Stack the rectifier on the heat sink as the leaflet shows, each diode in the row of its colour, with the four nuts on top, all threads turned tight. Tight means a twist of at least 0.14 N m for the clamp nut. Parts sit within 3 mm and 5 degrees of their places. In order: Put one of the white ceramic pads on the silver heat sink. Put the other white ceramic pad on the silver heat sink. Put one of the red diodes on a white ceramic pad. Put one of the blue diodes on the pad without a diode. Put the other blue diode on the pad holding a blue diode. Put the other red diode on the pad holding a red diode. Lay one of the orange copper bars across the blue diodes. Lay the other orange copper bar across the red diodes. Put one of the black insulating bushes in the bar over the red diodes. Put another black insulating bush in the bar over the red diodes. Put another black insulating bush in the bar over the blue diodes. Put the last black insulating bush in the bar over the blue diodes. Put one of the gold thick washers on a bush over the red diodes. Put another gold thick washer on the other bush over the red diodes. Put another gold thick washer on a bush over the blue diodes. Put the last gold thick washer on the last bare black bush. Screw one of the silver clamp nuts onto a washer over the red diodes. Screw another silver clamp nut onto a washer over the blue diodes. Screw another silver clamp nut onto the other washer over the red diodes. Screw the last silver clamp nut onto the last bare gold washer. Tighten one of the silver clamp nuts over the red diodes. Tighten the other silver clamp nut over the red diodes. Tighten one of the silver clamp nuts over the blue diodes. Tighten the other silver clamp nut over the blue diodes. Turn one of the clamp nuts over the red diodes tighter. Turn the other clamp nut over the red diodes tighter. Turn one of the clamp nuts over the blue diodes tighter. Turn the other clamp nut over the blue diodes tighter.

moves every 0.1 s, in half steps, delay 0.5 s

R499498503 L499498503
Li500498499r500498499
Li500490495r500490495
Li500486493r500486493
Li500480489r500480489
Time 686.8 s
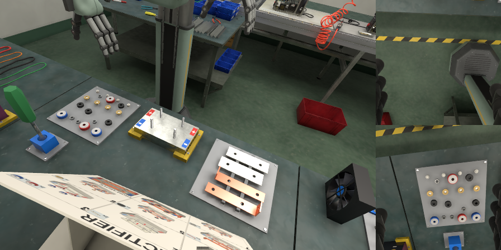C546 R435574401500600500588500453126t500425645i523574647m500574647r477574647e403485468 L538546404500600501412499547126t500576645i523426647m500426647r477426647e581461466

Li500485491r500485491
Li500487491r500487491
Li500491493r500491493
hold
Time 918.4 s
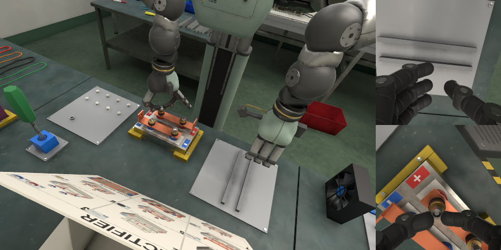C546 R495609367499600500593500536007t500486629i523593637m500510631r477594637e445508413 L563600324500600501540499592013t500516645i523485646m500485647r477485647e629504350

Rt500497500i500501499m500503500
hold
hold
Rt500500501i500506496m500502500r500504497
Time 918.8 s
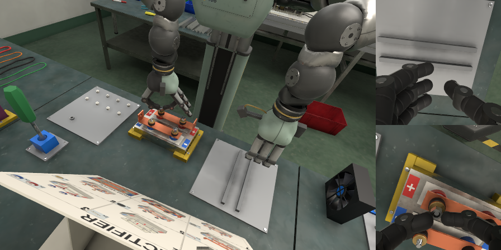C546 R495609367500600500600500507008t500485629i523592638m500511630r477593637e445508413 L563600324500600501540499592013t500516645i523485646m500485647r477485647e628504350

Rt500501500i500505496r500507494
R499490503i500511491r500506495
R496482502t500499500i500508494m500502500
R487470501t500497500m500503500r500504497
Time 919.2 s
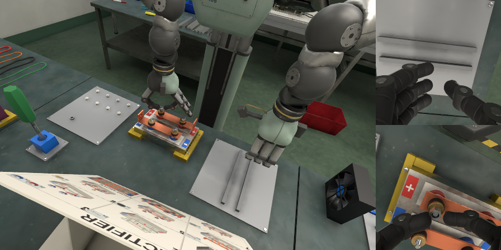C546 R495609367500600500600500508013t500482629i523590639m500513630r477593638e445508413 L563600324500600501540499592013t500516645i523485646m500485647r477485647e629504350

R470462502m500503500e492466517
R437472501i500504496r500504497e480458530
R406490499500498500500i500504496r500504496e466476538
R393498498
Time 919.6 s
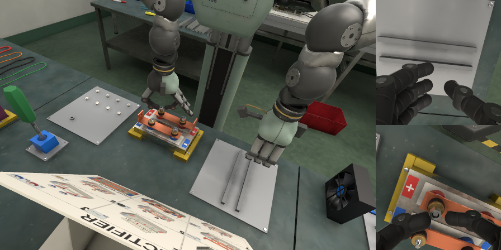C546 R495609367500600500600500508015t500483629i523591639m500515630r477596635e445508413 L563600324500600501540499592013t500516645i523485646m500485647r477485647e629504350

R391500499500498500500i500505495r500504496
R391500499r500502498
R393500498
R393500498500498500500
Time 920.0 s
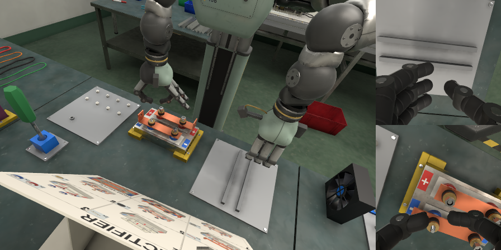C546 R487602367500600500600500508020t500480629i523598633m500518630r477599632e442501418 L564600324500600501540499592013t500516645i523485646m500485647r477485647e629504350

R394500497
R393500498r500503498
R395506499
R404526500499498503500r500504496
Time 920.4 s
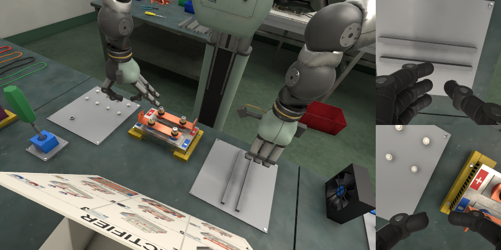C546 R464602366500600500600500509021t500480629i523598634m500518631r477599633e433501427 L563600324500600501540499592013t500516645i523485646m500485647r477485647e629504350

R419550498r500504497
R443570498
R468576501e496568486
R481558502
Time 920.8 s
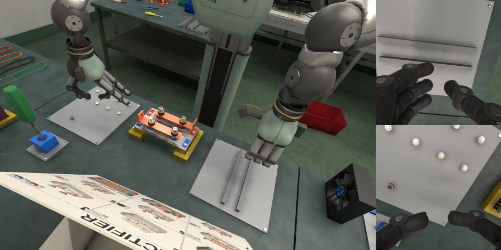C546 R440603365501600500599499510021t500480629i523598633m500518631r477598634e427502433 L563600324500600501540500592013t500516645i523485646m500485647r477485647e629504350

R488538503
R498514501
R502504504500500500500
hold
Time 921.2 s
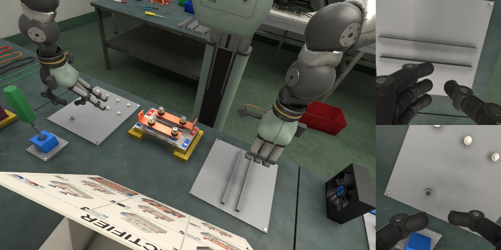C546 R422613365500600500599500511021t500480629i523598633m500518631r477602630e426509433 L563600324500600501540500592013t500516645i523485646m500485647r477485647e629504350

hold
hold
R501502502
R501504502
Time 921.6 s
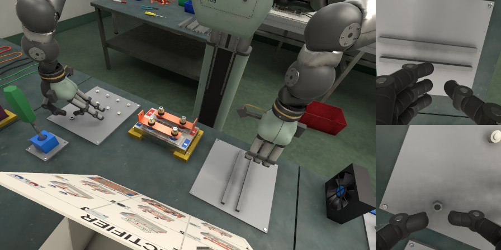C546 R419623365500600500599500511021t500480629i523598633m500518631r477602629e425517432 L563600324500600501540500592013t500516645i523485646m500485647r477485647e629504350

R501506502
R501508502
R502508504
R502508504
R501508502
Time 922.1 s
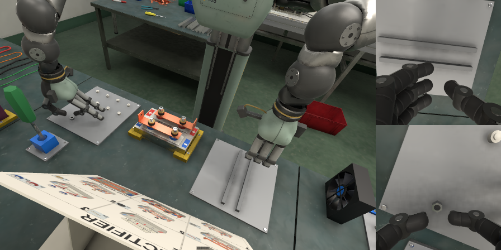C546 R419623365500600500599500511021t500480629i523598633m500518631r477602629e425518432 L563600324500600501540499592013t500516645i523485646m500485647r477485647e629504350

R501508502
R501508502
R501506502
hold
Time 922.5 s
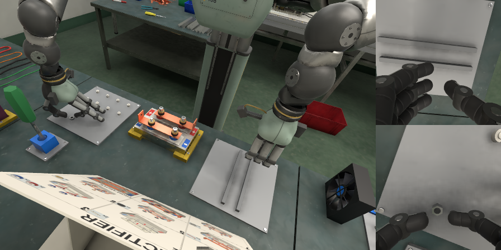C546 R419625365500600500599500511021t500480629i523598633m500518631r477602629e426519431 L563600324500600501540499592013t500516645i523485646m500485647r477485647e629504350

Ri500505495
Rt500502500i500505496m500498500
Rt500505500m500495500
hold
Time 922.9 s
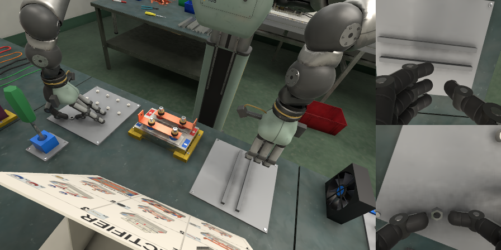C546 R419627365500600500599500511021t500480629i523598633m500518631r477602629e426520431 L563600324500600501540499592013t500516645i523485646m500485647r477485647e629504350

Rt500504500i500502498m500495500
Rt500503500m500495500
Rt500503500m500495500
Rt500499499m500499499
Rt500501498i500501499m500497497r500497502
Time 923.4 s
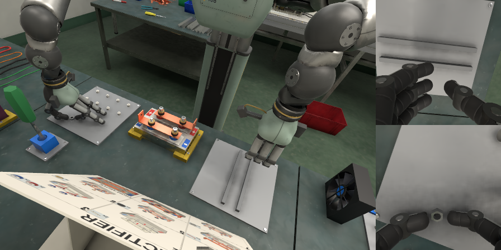C546 R419628365500600500599500511018t500481629i523600631m500517631r477602629e426520431 L563600324500600501540499592013t500516645i523485646m500485647r477485647e629504350

Ri500498502r500494505
Rt500503499i500496503m500496499r500494505
Ri500496503r500494505
R499500503i500496503r500494505
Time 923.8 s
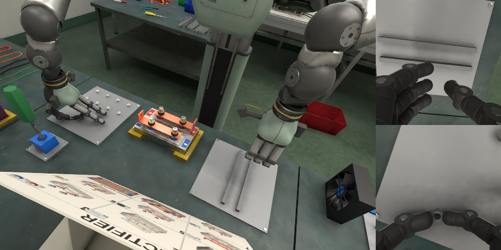C546 R419628364500600500599500511010t500485629i523600631m500512631r477602629e426520431 L563600324500600501540499592013t500516645i523485646m500485647r477485647e629504350

Ri500494504r500494505
R499500503i500494504m500496498r500494505
R499490503t500502499i500494504r500496503
R500476504501498502500i500493504r500498502
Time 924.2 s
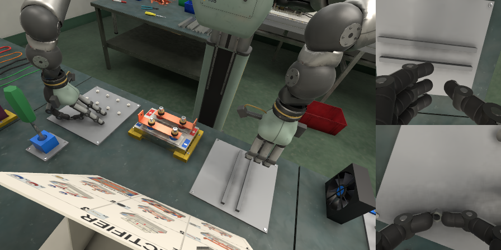C546 R419627364500600500599500511009t500485628i523599632m500511629r477599632e426520431 L563600324500600501540499592013t500516645i523485646m500485647r477485647e629504350

R505454502498482501500t500503499i500493504
R513436499498466501500
R520420500500450500500
R532414499500438500500
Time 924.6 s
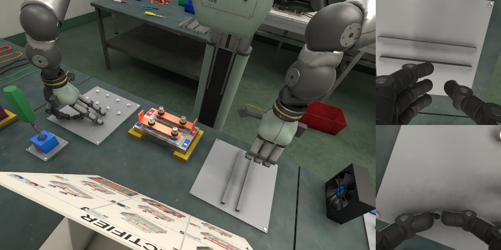C546 R419627364500600500599500511008t500485628i523595635m500511630r477596635e426520431 L563600324500600501540500592013t500516645i523485646m500485647r477485647e629504350

R550430496500434500500
R569454492500434500500e524458481
R587478489500436500500
R601490487502434499500
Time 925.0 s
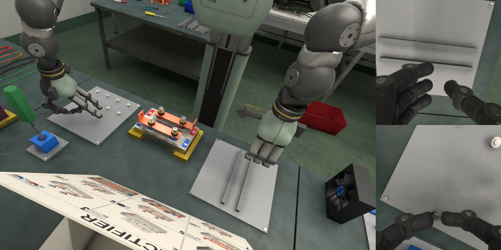C546 R419620364500600499598500520008t500485629i523588639m500510630r477593638e425514433 L563600324500600501540499592013t500516645i523485646m500485647r477485647e629504350

R606498487502434499500
R606498487500434500500
R606498489499434498500
R606498489499434498500e549484457
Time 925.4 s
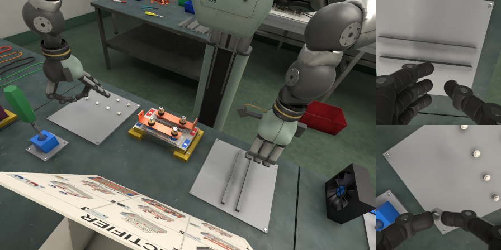C546 R428605364500600499579500562008t500485629i523587640m500510630r477592638e427503433 L563600324500600501540500592013t500516645i523485646m500485647r477485647e629504350

R604500488499436498500
R600500490500438500500
R594502490500440500500
R579504490499448498500
